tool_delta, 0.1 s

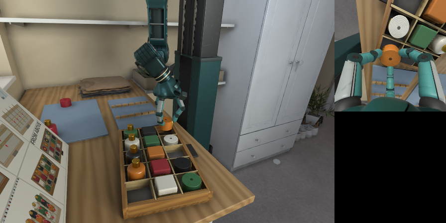R 4 331 651, 0 100 -1, -100 0 -8, 46, tips 0 -30 152, 27 16 152, -28 16 152. Base. Camera 1179, 1 42 91, 100 -3 0

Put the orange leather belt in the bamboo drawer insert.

R500499513500500499485t500511496i489493496m513491495 B500500500
